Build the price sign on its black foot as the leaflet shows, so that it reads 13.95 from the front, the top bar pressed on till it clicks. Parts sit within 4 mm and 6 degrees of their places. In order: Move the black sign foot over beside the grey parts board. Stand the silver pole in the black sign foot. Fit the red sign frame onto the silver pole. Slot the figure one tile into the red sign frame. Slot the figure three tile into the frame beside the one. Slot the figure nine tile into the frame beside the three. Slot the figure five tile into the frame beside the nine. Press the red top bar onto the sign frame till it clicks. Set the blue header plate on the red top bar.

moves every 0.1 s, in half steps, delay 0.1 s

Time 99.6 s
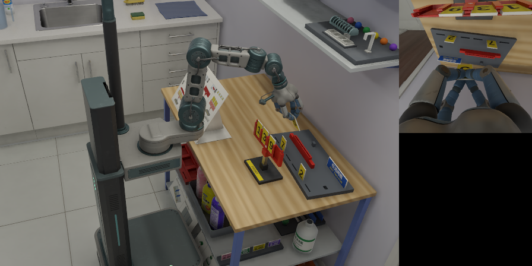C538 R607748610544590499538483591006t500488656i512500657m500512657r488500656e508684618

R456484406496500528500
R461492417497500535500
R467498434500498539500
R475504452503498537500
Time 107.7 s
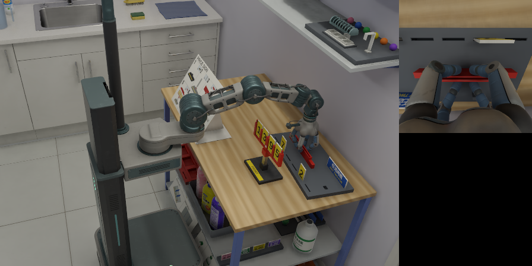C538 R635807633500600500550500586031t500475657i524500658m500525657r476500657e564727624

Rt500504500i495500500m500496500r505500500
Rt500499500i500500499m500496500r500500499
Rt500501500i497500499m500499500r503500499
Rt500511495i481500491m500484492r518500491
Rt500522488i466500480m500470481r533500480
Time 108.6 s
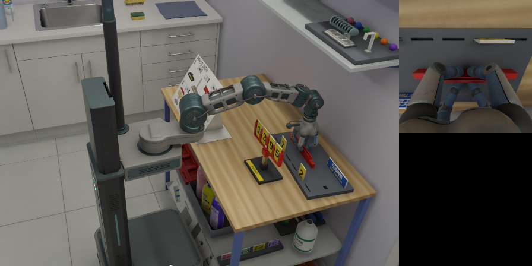C538 R635807633500600500550500586020t500481656i519500657m500519656r481500657e564727624

R500468500
R500470500
R500482500
hold
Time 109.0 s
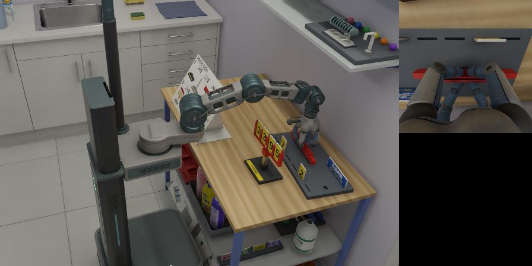C538 R635801633501600500550500586020t500481655i519500657m500519656r481500657e564725624

hold
R500492500500500494500
R499482497499498487500
R498466495498498478500
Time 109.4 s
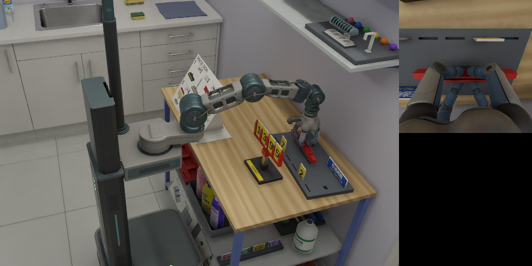C538 R635800633502600500550499586020t500481655i519500657m500519656r481500657e563723624

R497452490499496470500
R492430482501496468500
R484410475501494468500
R472402466501496475500
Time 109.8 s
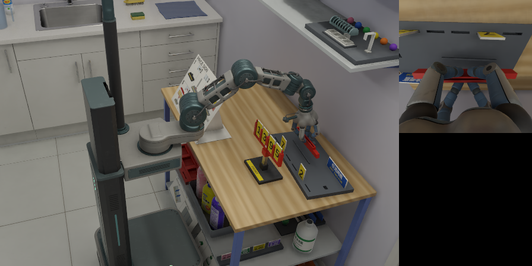C538 R635790631522598500547489588020t500481655i519500657m500519656r481500657e552706623

R457406460501496481500e414438485
R443416457500496489500
R433426457500496496500
R423436454497496501500
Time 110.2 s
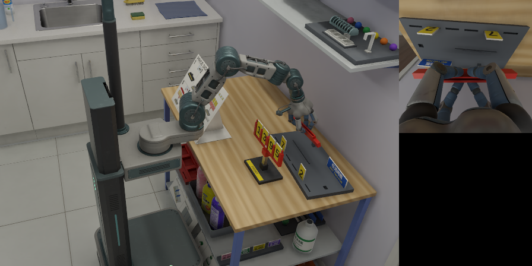C538 R627770623537593502542482589020t500481655i519500657m500519656r481500657e533692620

R418446452498498506500
R410456455498498512500
R408464455497498518500
R408476455496498526500
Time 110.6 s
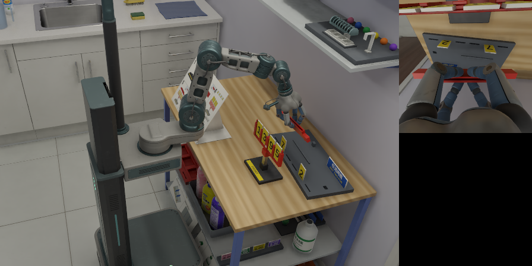C538 R609758614535594501540484590020t500481655i519500657m500519656r481500657e515685617

R411486458498498533500
R427494466499498536500
R447500476499498536500
R467506485499500530500
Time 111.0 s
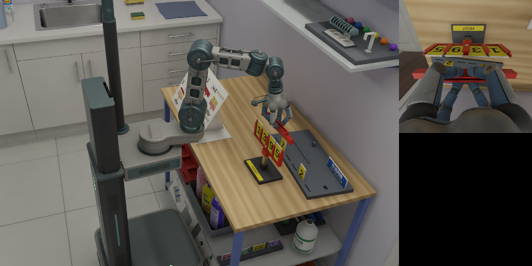C538 R591755605516599500541493591020t500481655i519500657m500519656r481500657e509684614

R483508494500500522500
R493506497500500513500
hold
hold
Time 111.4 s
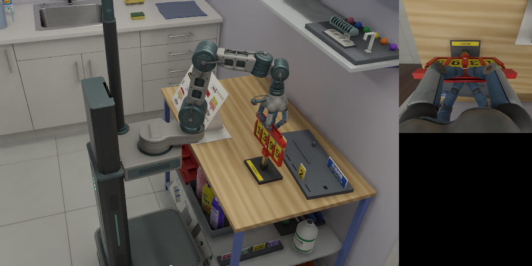C538 R586756603501600500541500591020t500481655i519500657m500519656r481500657e514685613

hold
R501506498501498503500
R503512497503498503500
R503514497
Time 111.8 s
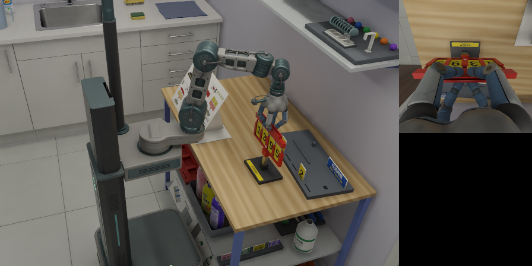C538 R586757603500600500541500591020t500481655i519500657m500519656r481500657e515685613

R501514498
R498514499t500523486m499463472
R498516499
R501518498
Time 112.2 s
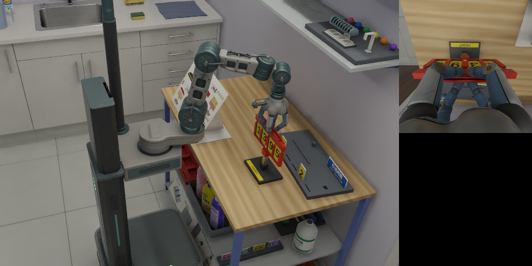C538 R586760603499600501540499592020t500481655i519500657m500519656r481500657e516685612

R500516500
R500510500
hold
hold
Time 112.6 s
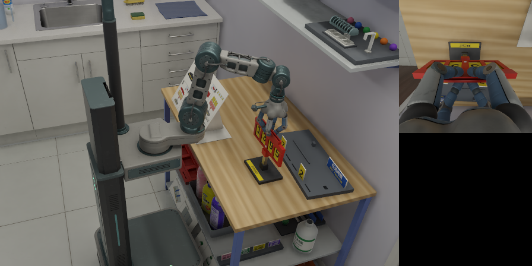C538 R586763602499600501540499592020t500481655i519500657m500519656r481500657e516685612

R500506500
R500514500
R498520499
R500524500
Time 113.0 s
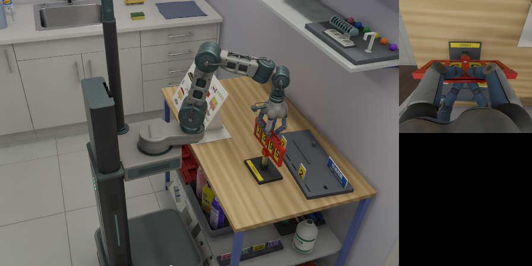C538 R586763602499600501540499592019t500481655i519500657m500519656r481500656e516685612

R500524500t500524485m500463473
hold
R500512500
R500502500
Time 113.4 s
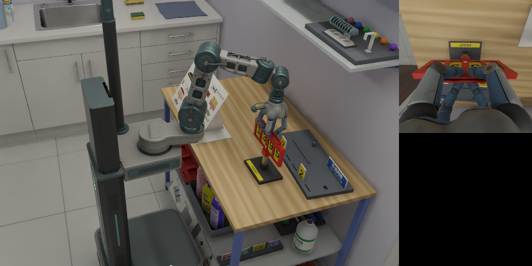C538 R586764602500600501540499592019t500481655i519500657m500519656r481500656e516685612

R500494500
R499486502
R500486500
R500492500
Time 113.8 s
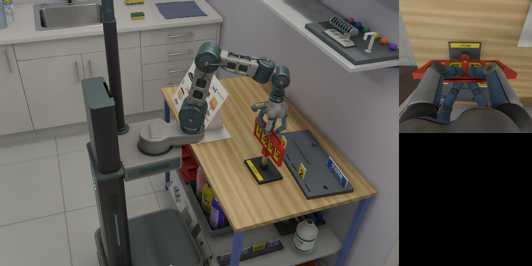C538 R586763602499600501540499591019t500481655i519500657m500519656r481500656e516686612

hold
hold
R500506500
R500514500t500519490i469500480m500471481r531500480
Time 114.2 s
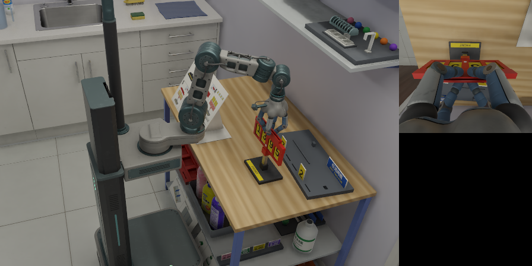C538 R586762602499600501540499592019t500481655i519500657m500519656r481500656e516685612

Rt500507497i489500495m500489495r511500495
R498502499t500499500i501500500m500501500r499500500
Rt500497500i503500500m500503500r497500500
Rt500497500i503500500m500503500r497500500
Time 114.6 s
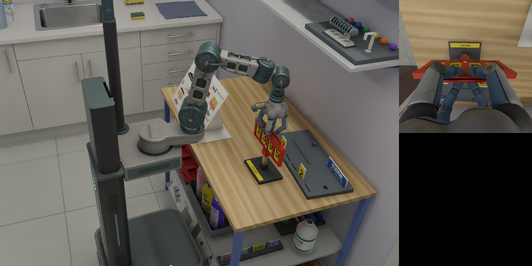C538 R586763602499600501540499592022t500479656i520500657m500521656r480500657e516685612

hold
R500502500m500502500r498500500
Rt500499499i501500499
R500498500t500496500i506500500m500504500r495500500
R500482500t500494501m500505500r494500500
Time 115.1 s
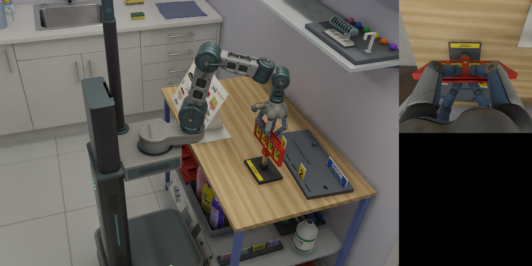C538 R586764602499600501540499592029t500476656i523500657m500524656r476500657e516685612

R502464501i505500501m500505501
R506456500499500491500i503500500
R513458500498500482500t500499501m500502501
R528464500497500473500t500499501i501500500r499500501
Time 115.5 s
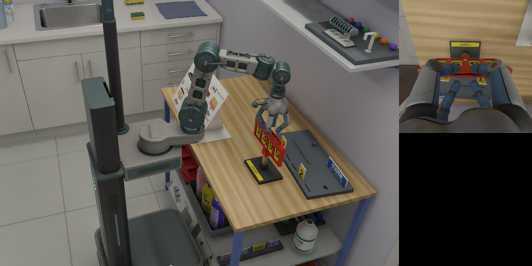C538 R587758602501600501540499592039t500471657i529500657m500529657r471500657e515685612

R548472499496502466500t500504500i495500500m500496500r504500500
R572480497497502463500t500505500i495500500r504500500
R591486496499502463500t500505500i495500500m500495500r505500500
R605498493500502466500t500504500i496500500m500496500r504500500
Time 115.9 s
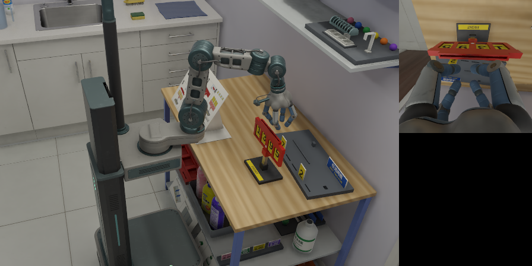C538 R597751602524597498540492591035t500473657i527500657m500527657r473500657e510685613

R610512492501504470500t500503499i495500498m500495498r505500498
R610526492504504474500t500511495i482500492m500483492r517500492
R606538491505502474500t500503499i495500498m500495498r505500498
R602550489507502477500t500508497i488500495m500488495r512500495
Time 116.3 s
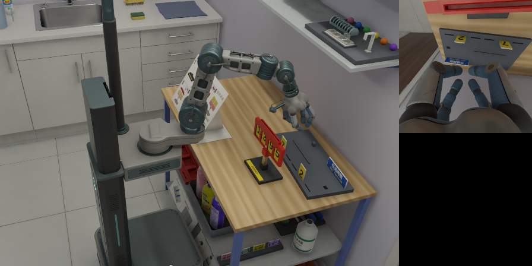C538 R620753601543590498539483590021t500479656i519500655m500519655r481500655e520686611

R598558490506502479500t500494503i508500504m500508504r492500504
R593566490507502481500t500495503r492500505
R589572491510502485500r491500505
R583578489512502485500i505500502m500504502r496500502
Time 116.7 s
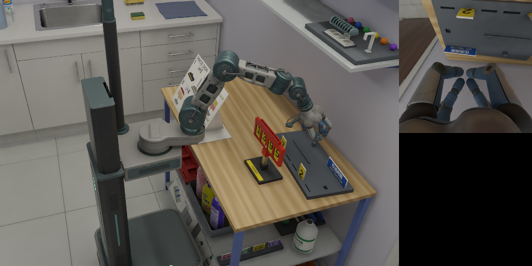C538 R641764599555583502538473589020t500479657i518500655m500518655r482500655e536693607

R577584488512500485500
R568588489515500489500
R557586490515500493500
R540572491515498495500
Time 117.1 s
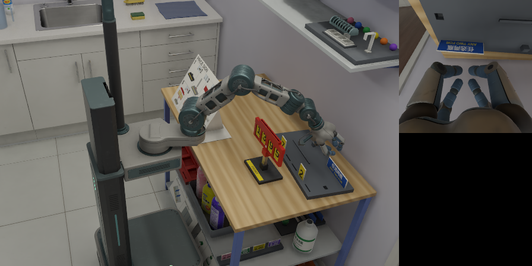C538 R658781597562578509535462586026t500478658i522500657m500522657r478500657e551704600

R522552493514498497500
R510528497
R503510499
hold
